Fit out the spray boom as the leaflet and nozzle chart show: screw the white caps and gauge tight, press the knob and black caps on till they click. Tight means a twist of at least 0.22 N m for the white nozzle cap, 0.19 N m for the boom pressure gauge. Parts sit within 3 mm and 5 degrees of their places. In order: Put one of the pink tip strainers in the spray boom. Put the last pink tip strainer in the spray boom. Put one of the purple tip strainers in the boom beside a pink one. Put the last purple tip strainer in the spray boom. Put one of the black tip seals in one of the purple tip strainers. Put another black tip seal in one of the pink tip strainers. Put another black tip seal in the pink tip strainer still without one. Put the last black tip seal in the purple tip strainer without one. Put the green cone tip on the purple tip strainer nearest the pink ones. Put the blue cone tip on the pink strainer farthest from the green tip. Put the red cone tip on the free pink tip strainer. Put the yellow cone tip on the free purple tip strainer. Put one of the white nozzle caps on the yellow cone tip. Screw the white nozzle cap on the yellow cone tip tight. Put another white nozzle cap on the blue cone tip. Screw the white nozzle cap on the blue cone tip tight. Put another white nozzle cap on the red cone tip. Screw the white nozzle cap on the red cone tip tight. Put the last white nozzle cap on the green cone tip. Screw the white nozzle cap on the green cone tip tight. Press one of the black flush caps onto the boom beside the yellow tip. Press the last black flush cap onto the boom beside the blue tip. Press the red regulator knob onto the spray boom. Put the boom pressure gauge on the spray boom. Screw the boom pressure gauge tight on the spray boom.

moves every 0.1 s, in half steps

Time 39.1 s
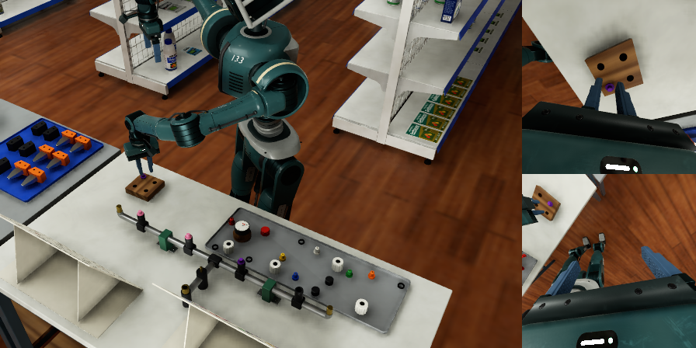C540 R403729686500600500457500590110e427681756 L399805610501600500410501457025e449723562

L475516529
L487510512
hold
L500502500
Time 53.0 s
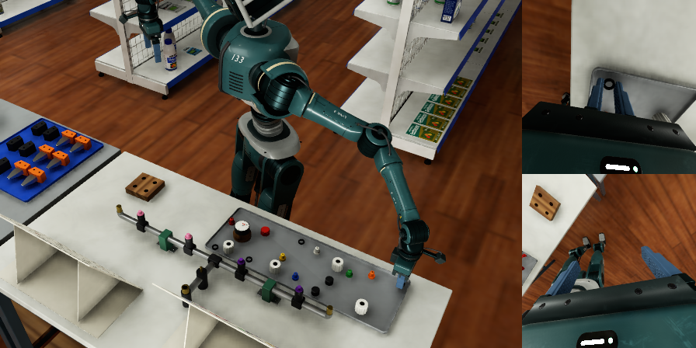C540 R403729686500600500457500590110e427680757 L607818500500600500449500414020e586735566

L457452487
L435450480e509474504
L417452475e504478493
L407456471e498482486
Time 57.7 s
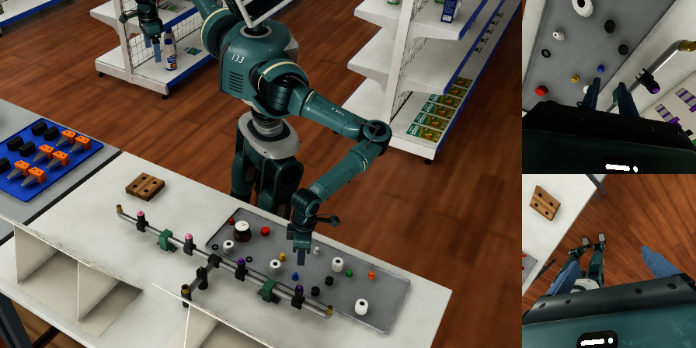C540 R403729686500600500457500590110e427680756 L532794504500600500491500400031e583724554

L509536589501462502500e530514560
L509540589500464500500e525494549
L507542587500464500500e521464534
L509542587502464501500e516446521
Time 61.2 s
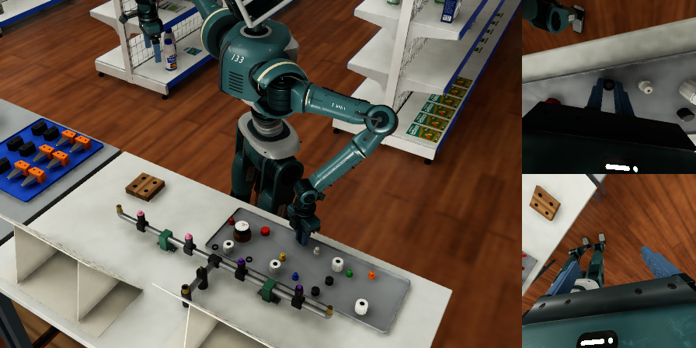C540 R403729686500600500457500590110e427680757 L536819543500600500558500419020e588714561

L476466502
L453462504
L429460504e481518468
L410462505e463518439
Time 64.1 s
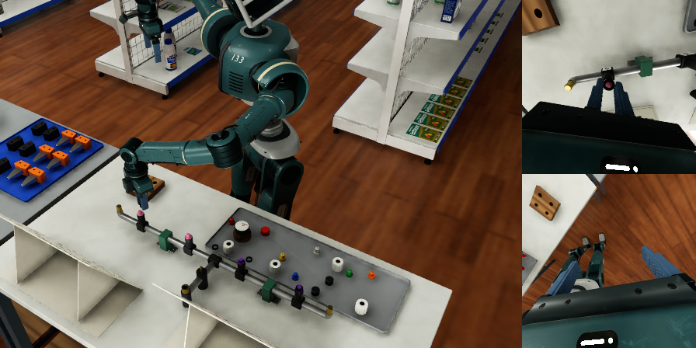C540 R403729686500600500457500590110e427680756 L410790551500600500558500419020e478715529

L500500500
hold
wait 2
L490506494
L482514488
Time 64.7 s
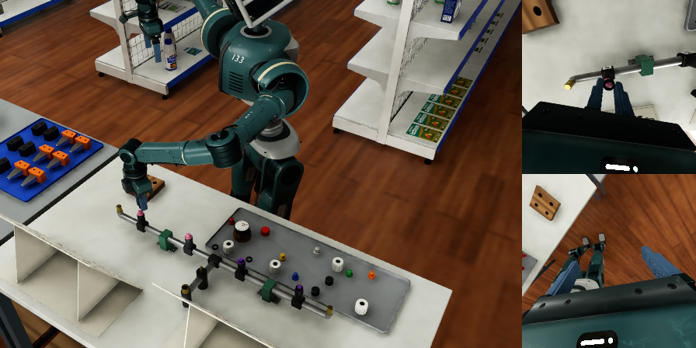C540 R403729686500600500457500590110e427680756 L409790550500600499558500419020e478716529

L485520490
L492520494
L498520499
L498518501
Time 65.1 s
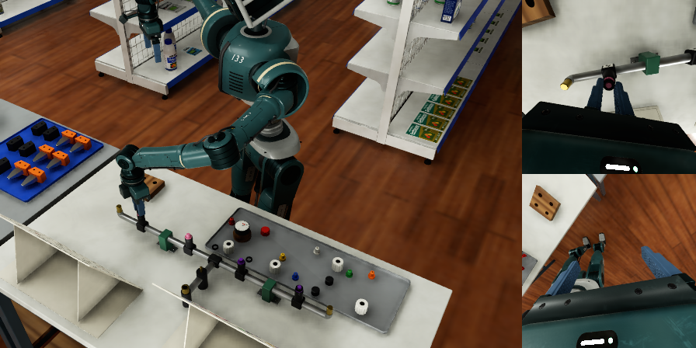C540 R403729686500600500457500590110e427680756 L407795549500600500558500419020e476718530

hold
hold
L500500500
hold
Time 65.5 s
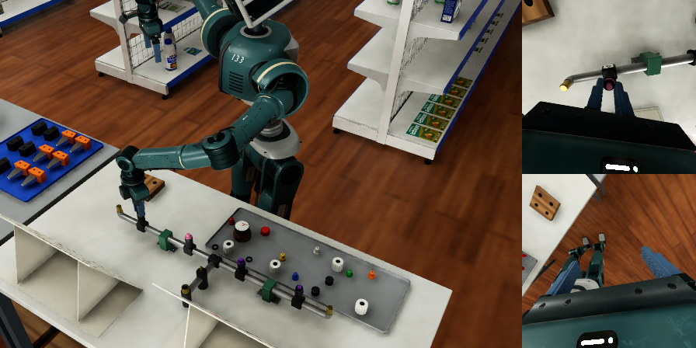C540 R403729686500600500457500590110e427680756 L407796549500600499558500419020e475719531

hold
L500500500500500500515
L500500500500500500511
hold
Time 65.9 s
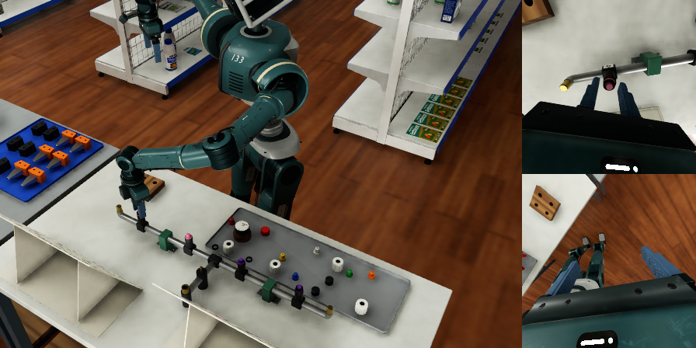C540 R403729686500600500457500590110e427680756 L407796549500600499558500419031e475719531

hold
L502492499
L502478499
L508466500500510500500e511476493
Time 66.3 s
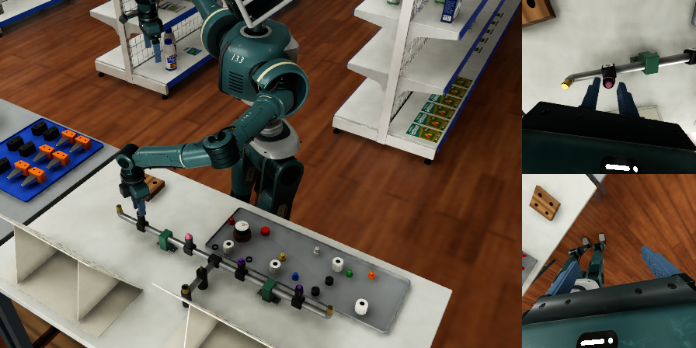C540 R403729686500600500457500590110e427680756 L407793549500600499557500418031e476718530

L525462502500522500500
L554472502502530499500
L583492501502532499500
L600510494500534500500
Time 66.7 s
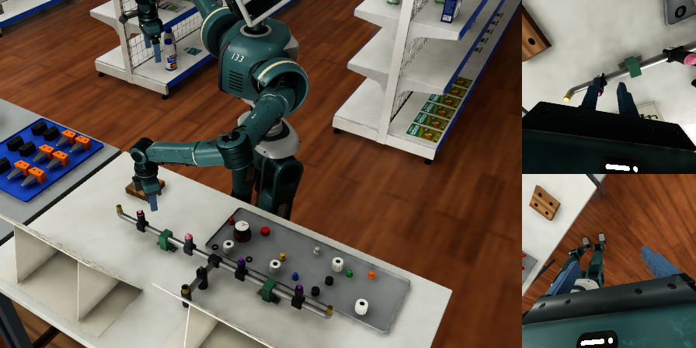C540 R403729686500600500457500590110e427680757 L420789549500600500538500408031e485713525

L607524490500534500500
L606534484500534500500
L604540479499532498500
L599544474501532498500
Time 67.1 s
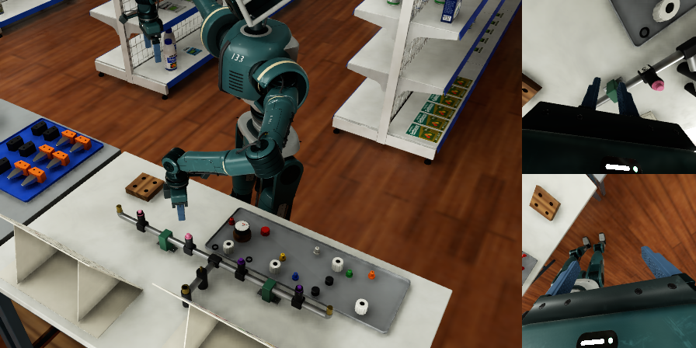C540 R403729686500600500457500590110e427680757 L443796546500600500514500401031e505715519

L597548468502532499500
L592552463500532500500
L585554461500534500500
L567554466500532500500
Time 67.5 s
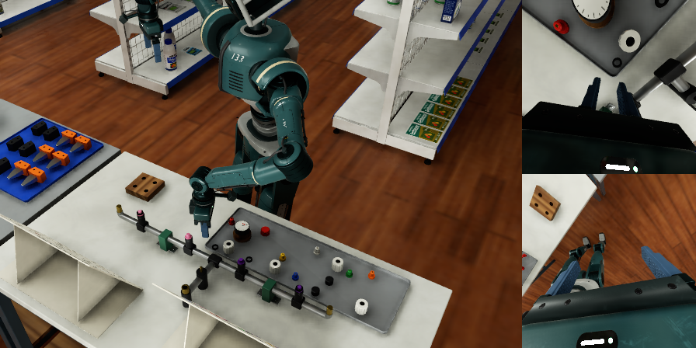C540 R403729686500600500457500590110e427680757 L462808538500600500489500401031e523717518

L543550476500526500500
L522542488500518500500
L507528496
L502516499500502500500
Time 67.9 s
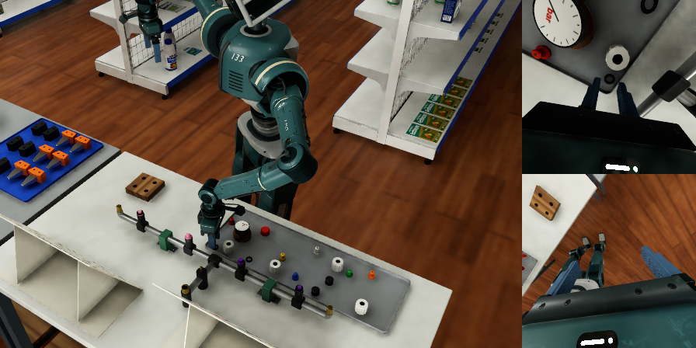C540 R403729686500600500457500590110e427680757 L466815536500600500478500402031e526719518

L500508500
hold
hold
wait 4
L499508498
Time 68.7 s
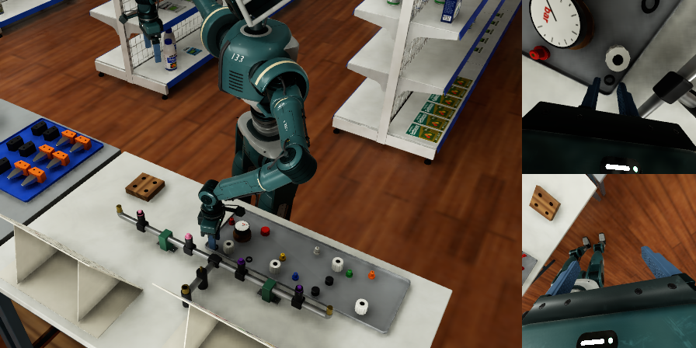C540 R403729686500600500457500590110e427680757 L466816536500600500478500402031e526719518

L501518498
L502522499e485500498
L500518500e483500498
L499512498e494504500
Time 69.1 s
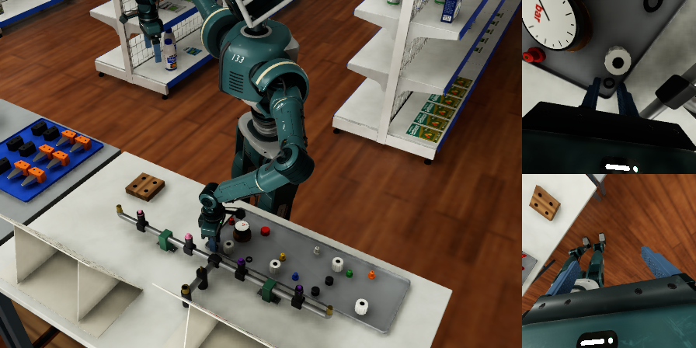C540 R404729686500600500457500590110e427681756 L466819536500600500478500402031e524719518

L499512498502500499486
hold
L501512504502500499500
hold
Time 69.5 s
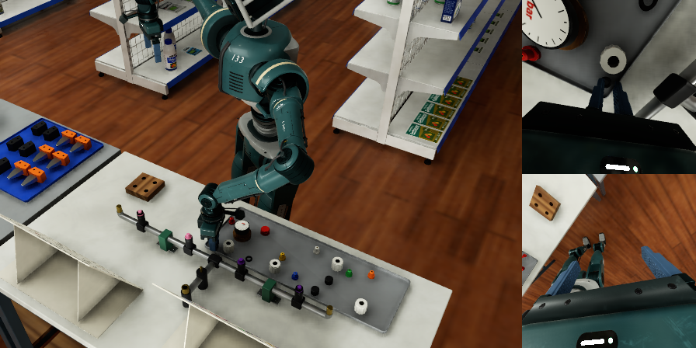C540 R403729686500600500457500590110e427681756 L466819535500600499479499402017e524719518

hold
hold
L503494505
L503476505
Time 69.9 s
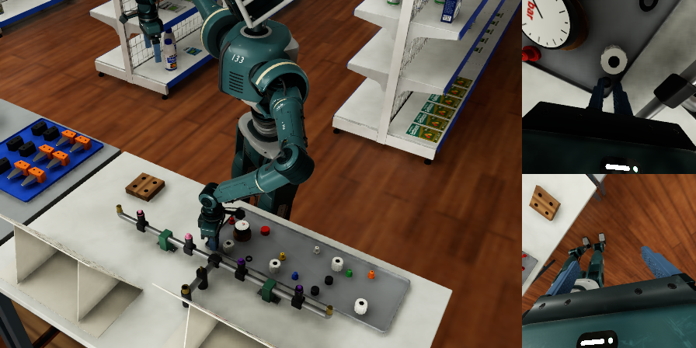C540 R403729686500600500457500590110e427681756 L466818535500600499479499402017e524719518

L500462500
L500462500
L500472500
L500482500500504500500
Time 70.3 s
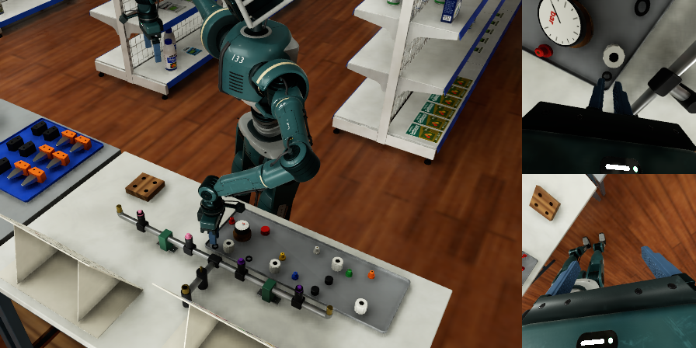C540 R403729686500600500457500590110e427681756 L466811535500600500479500402017e528717518

L500492500500528500500
L500498500500554500500
L500500500500582500500
L500500500500602500500e496496499
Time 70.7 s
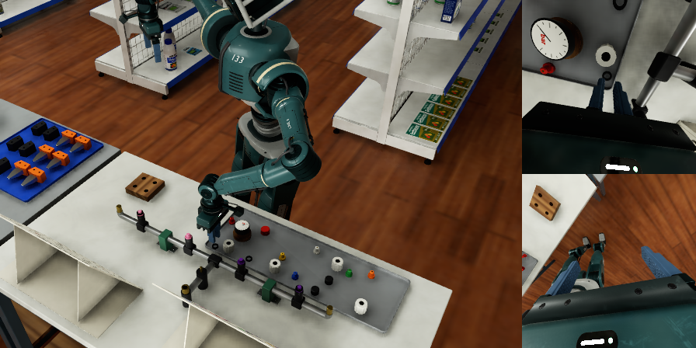C540 R403729686500600500457500590110e427681756 L466810535500600500445500417017e528717518

L500500500500610500500
L500500500500610500500
L500500500500610500500e494496500
L500500500500612500500
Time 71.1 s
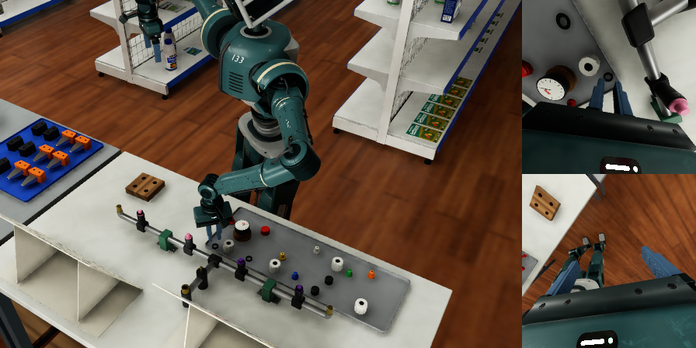C540 R403729686500600500457500590110e427680756 L466810535500600500401500483017e528716518

L500500500500612500500
L500502500500602500500
L500510500500566500500
L500520500
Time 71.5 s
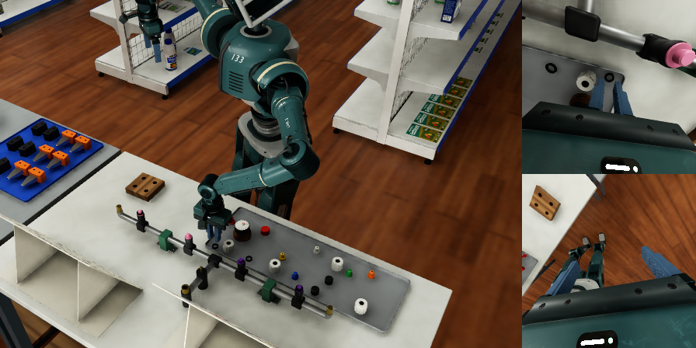C540 R403729686500600500457500590110e427680757 L466811535500600500413500550017e527716518

L500528500
L500530500
L500522500
L500512500500500500511
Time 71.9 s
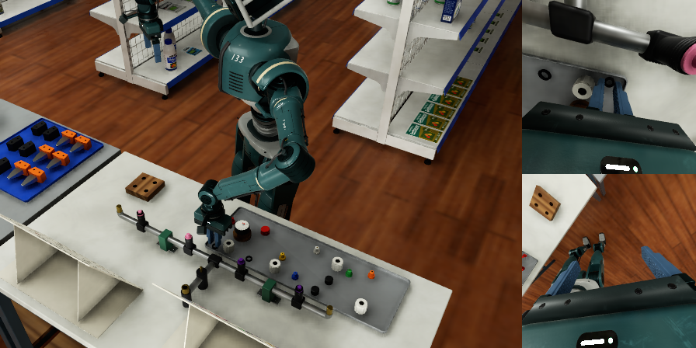C540 R403729686500600500457500590110e427680757 L466816535500600499414501551017e524718518

L500506500
hold
L500500500
L500500500501500502510
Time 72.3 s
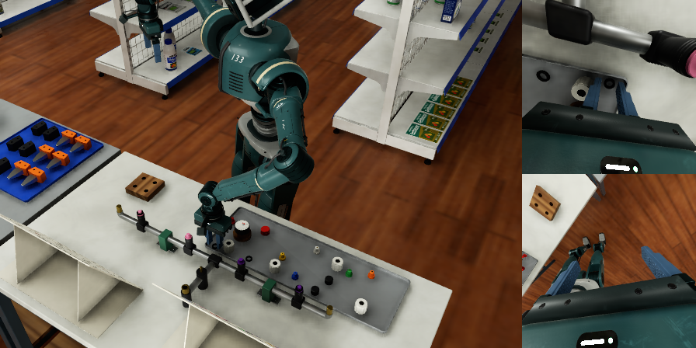C540 R403729686500600500457500590110e427680757 L466817535500600500414501551028e524718518

hold
hold
hold
L500500500500500500508
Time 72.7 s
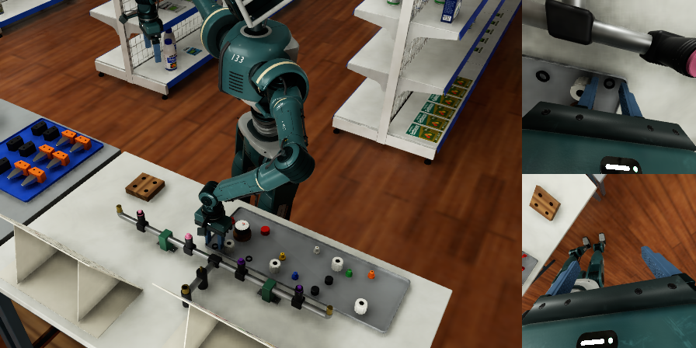C540 R403729686500600500457500590110e427680757 L466817535500600500414500551038e524718518

hold
hold
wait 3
L500500500500500500482
hold
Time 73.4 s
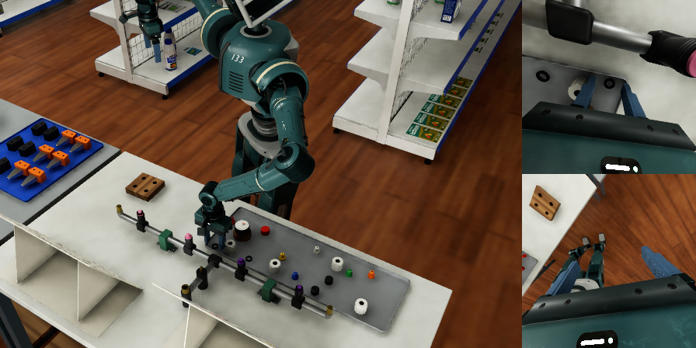C540 R403729686500600500457500590110e427680757 L466817535500600500414500551041e524718518

hold
hold
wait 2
L501502502
L500508506
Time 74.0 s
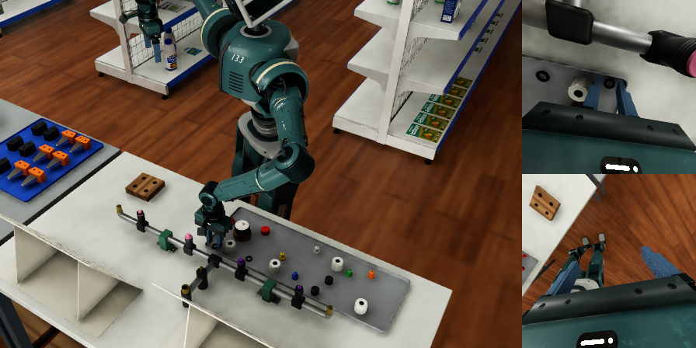C540 R403729686500600500457500590110e427680757 L466817535500600500414500551028e524718518

L498514509
L499516504
L500512500
hold
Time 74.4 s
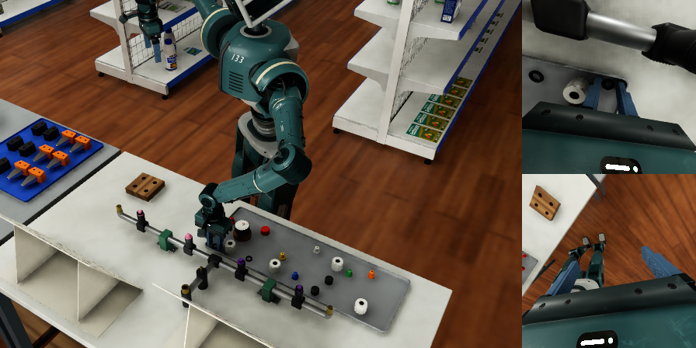C540 R403729686500600500457500590110e427680757 L466820536500600500414500551028e522719518

L500502500
L500500500500500500489
hold
hold
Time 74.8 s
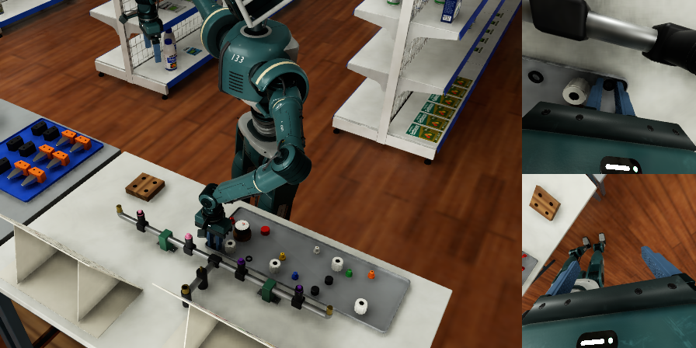C540 R403729686500600500457500590110e427680757 L466820536500600500414500551020e522719518

hold
hold
L500500500500500500496
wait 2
L500490500
L500476500
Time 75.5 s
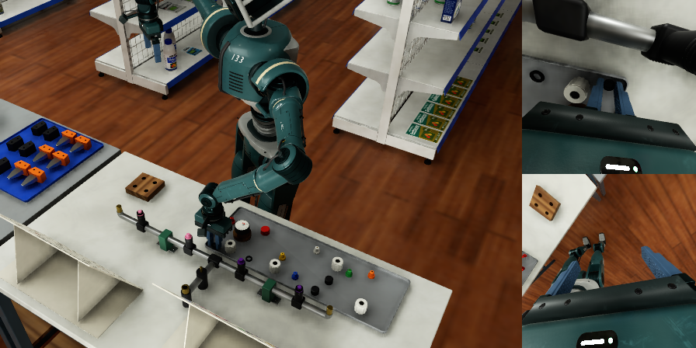C540 R403729686500600500457500590110e427680757 L466820536500600500414500551020e522719518

L499452498500498500500
L498432499499496498500
L492416494499494498500
L485408490500492500500
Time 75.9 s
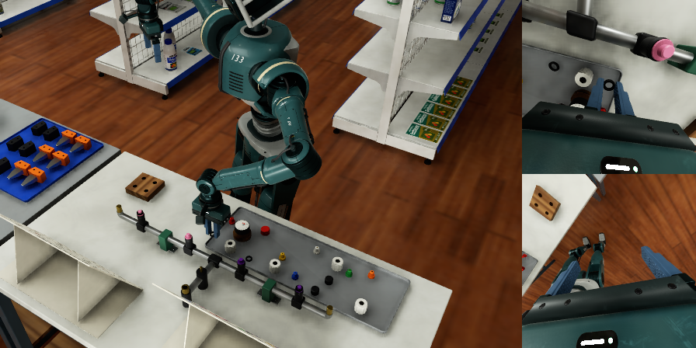C540 R403729686500600500457500590110e427680757 L465803535500600499412500548020e528715518

L472410479500492500500
L459422470501492498500
L444444459501492498500
L436466453500492500500
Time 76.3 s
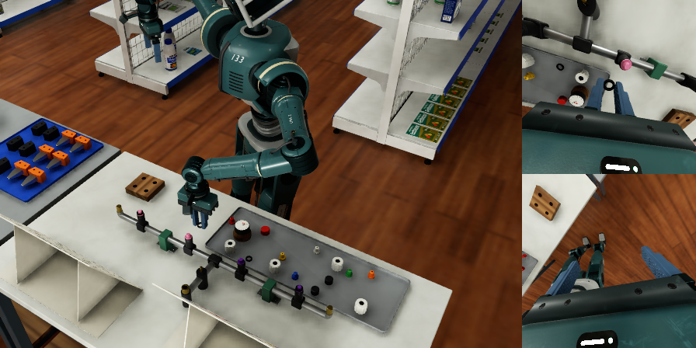C540 R403729686500600500457500590110e427680757 L455788528501600500410500543020e527712518

L441490456498492501500
L453508465498492501500e454492500
L472514479500492500500e469496500
L485510490
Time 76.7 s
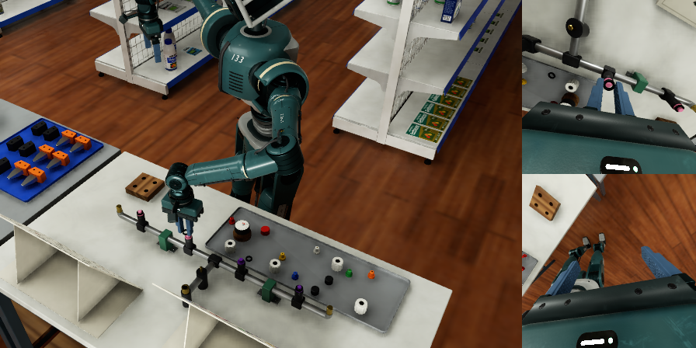C540 R403729686500600500457500590110e427680757 L447790522501600500407501537020e517711518

L495508497
hold
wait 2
L502500499
hold
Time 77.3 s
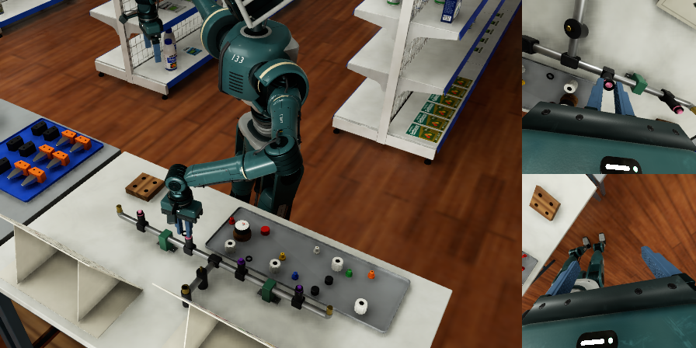C540 R403729686500600500457500590110e427681756 L446790522501600500407500537020e517711518

hold
hold
L502504508
L506508513
L508514516
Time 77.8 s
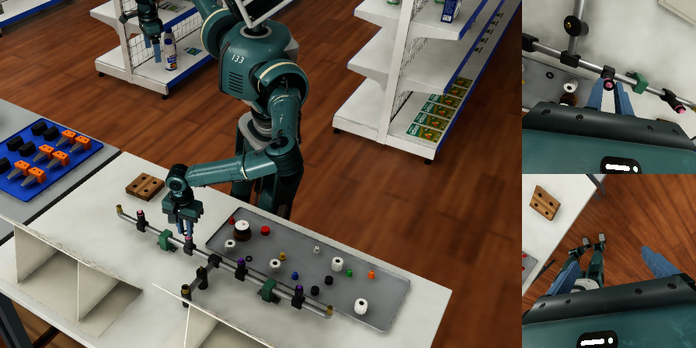C540 R403729686500600500457500590110e427681756 L447791523501600500407501537020e517712518

L508516514
L504516509
L501516504
L500516500
